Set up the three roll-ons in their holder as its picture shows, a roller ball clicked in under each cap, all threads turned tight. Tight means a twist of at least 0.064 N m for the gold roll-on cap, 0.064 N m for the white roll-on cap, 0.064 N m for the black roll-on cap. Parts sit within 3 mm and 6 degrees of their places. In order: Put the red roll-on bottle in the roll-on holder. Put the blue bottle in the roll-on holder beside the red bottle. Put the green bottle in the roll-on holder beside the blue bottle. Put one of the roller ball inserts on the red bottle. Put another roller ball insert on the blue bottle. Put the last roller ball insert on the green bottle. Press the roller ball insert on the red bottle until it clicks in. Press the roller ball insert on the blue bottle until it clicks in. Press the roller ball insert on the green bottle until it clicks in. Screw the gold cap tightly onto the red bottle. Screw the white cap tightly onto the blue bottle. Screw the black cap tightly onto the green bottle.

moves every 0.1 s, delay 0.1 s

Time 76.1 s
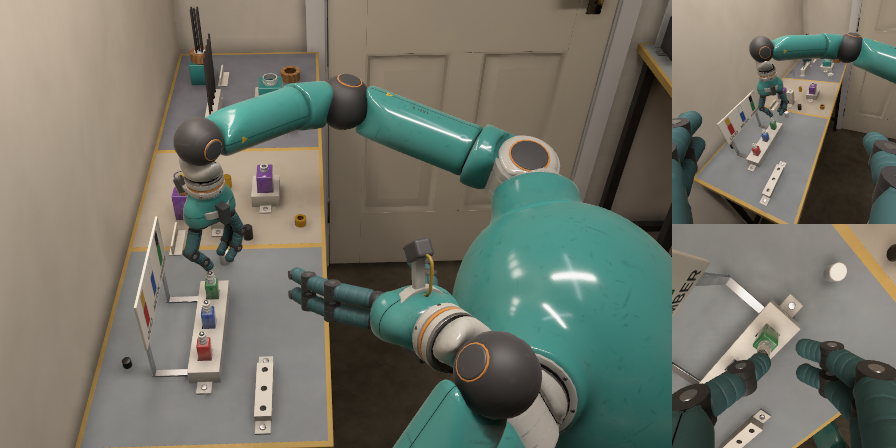C541 R450708467500600500568500573020t500480646i512518647m488517646e504663515 L507641388455533583590517541126t500575645i512426647m488426647e495678309

R500513500
R501517501t500499501
R501518502
hold
R502510503t500498502
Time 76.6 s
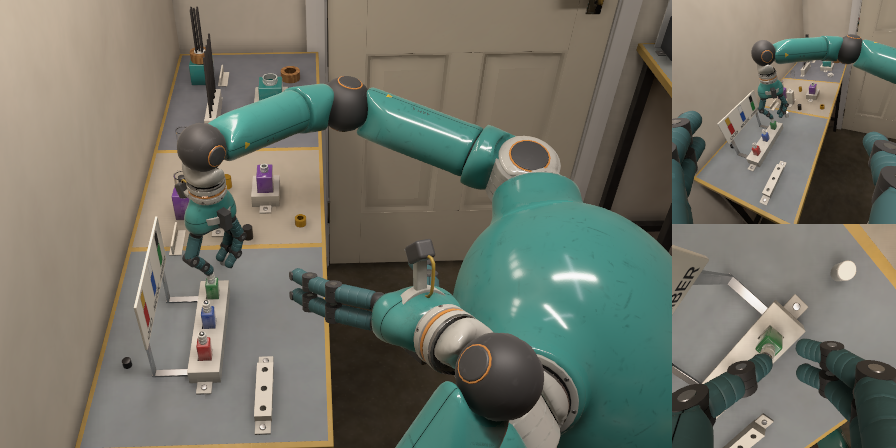C541 R450709466498600498568503573019t500482644i512518647m488517646e504665517 L508641388455533583589517541126t500575645i512426647m488426647e495678309

R502501503t500498503
R501493502
R500485501
R500485500
R500492499t500501499
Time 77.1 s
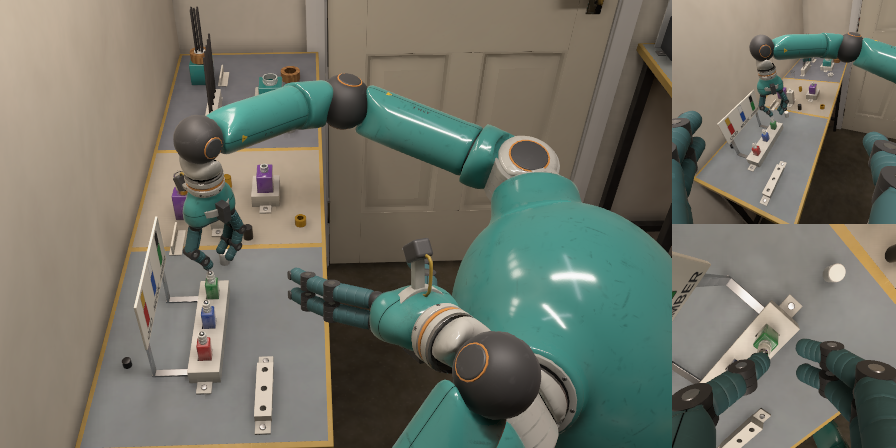C541 R450705467500600500568500573021t500480647i512518647m488517646e504663516 L507641388455533583590517541126t500575645i512426647m488426647e495678309

hold
hold
hold
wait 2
R500499503m500501500
R499495514500498500500t500497500i500504500m500504500
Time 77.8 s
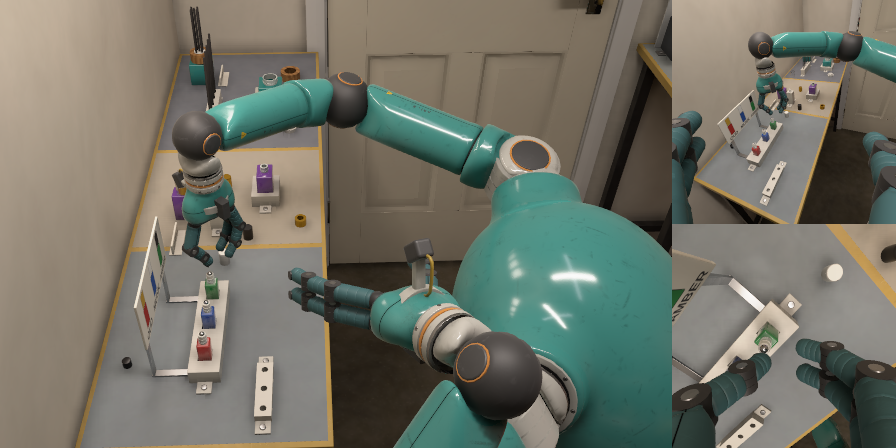C541 R450704466500600500568500573020t500481646i512518647m488517646e504662515 L507640388455533583590517541126t500575645i512426647m488426647e495678309

R498492528500496500500
R496493542500490500500
R495496553500483500500
R495499558500479499500
R495500559500478499500
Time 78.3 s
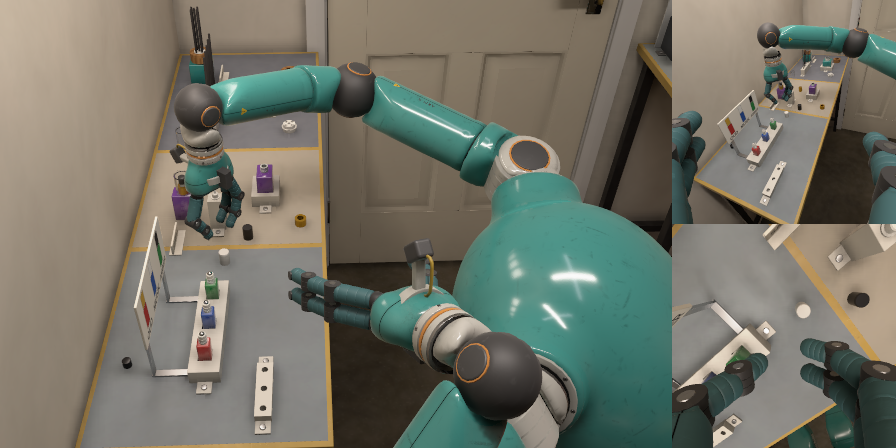C541 R449701487500600500553500585026t500478646i512521647m488521646e510662526 L507641388455533583590517541126t500575645i512426647m488426647e495678309

R494500559500478500500
R494500559500478500500
R495500559500477500500
R495501558500477500500
R495504559500477500500
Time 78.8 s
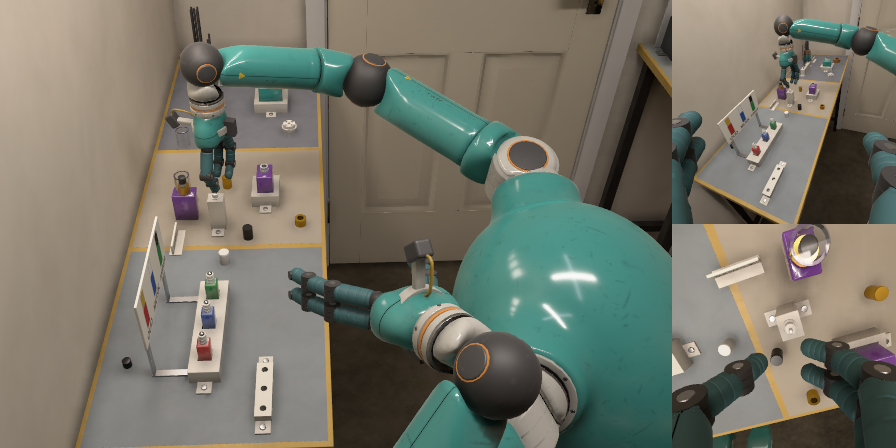C541 R446701516500600500518500598027t500478646i512522647m488521646e515663534 L507641388455533583590517541126t500575645i512426647m488426647e495678309

R495508556500478500500
R495520551501480500500
R496531541501483500500
R498534524501490500500
R499530508500496500500
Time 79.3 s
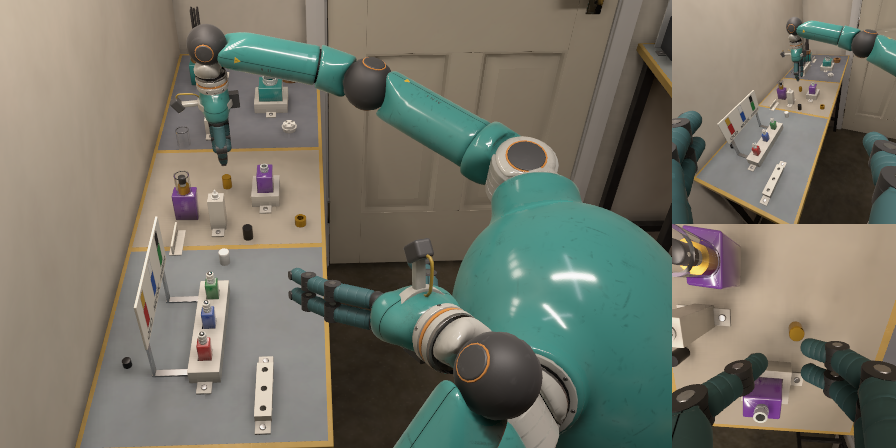C541 R444711547501600500479500598027t500478646i512522647m488521646e516668535 L507641388455533583590517541126t500575645i512426647m488426647e495678309

R500517501
R500505500
R500500500
hold
R500502499
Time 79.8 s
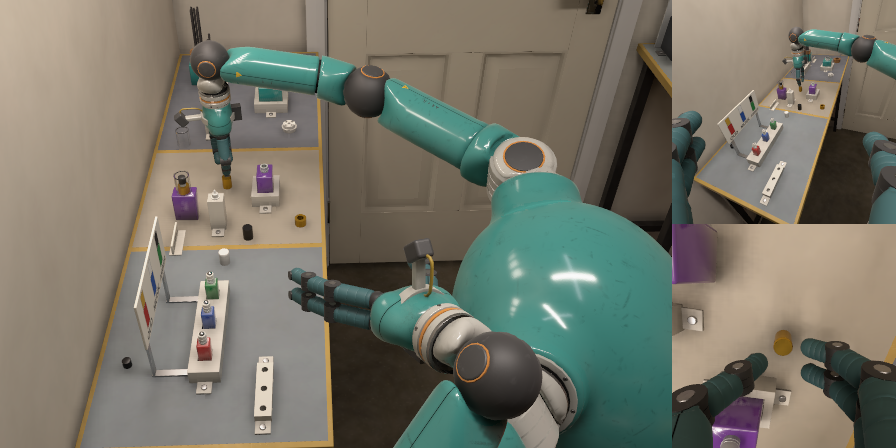C541 R444718548500600500477500597027t500478646i512522647m488521646e516671536 L507641388455533583590517541126t500575645i512426647m488426647e495678309

R500509498
R499516498
R499518499500499501500
R500516500
R500509500
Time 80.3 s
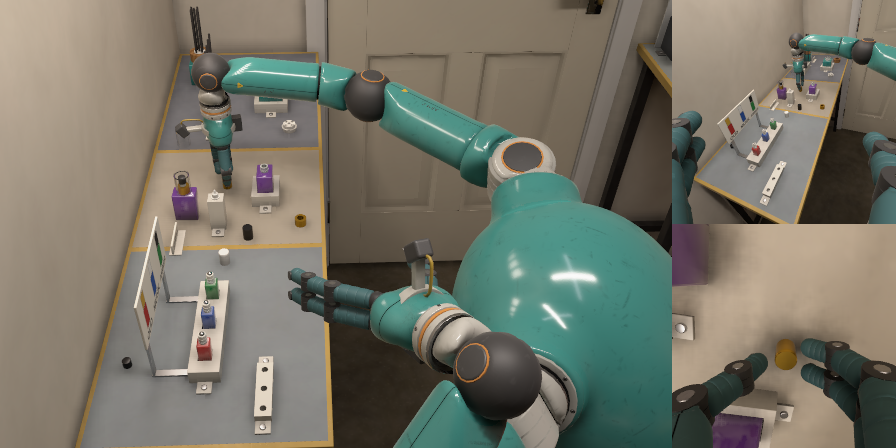C541 R443724547500600500476500597027t500478646i512522647m488521646e517673537 L507641388455533583590517541126t500575645i512426647m488426647e495678309

hold
hold
hold
Rt500506500i500495500m500495500
R501501500
Rt500506500i500495500
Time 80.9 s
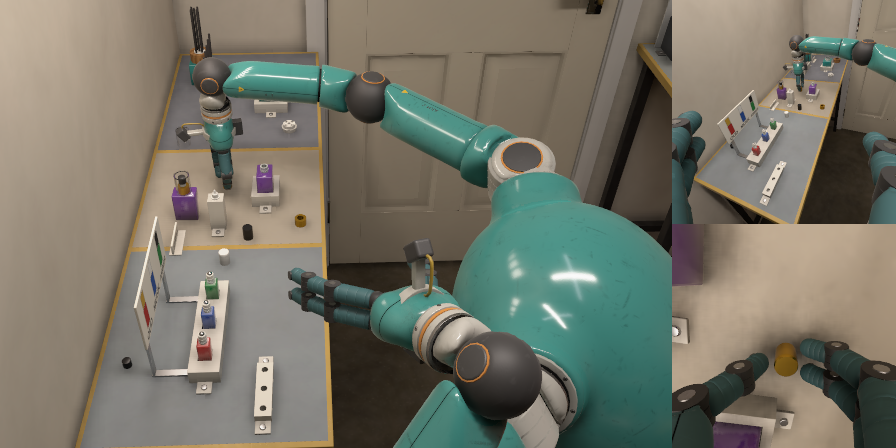C541 R443726547500600500476500597020t500482646i512519647m488519647e517675538 L507641388455533583590517541126t500575645i512426647m488426647e495678309

Rt500506500i500495500m500495500
Rt500506500i500495500m500495500
Rt500506500i500495500m500495500
Rt500502499i500499500m500499500
Rt500506497i500496498m500496498
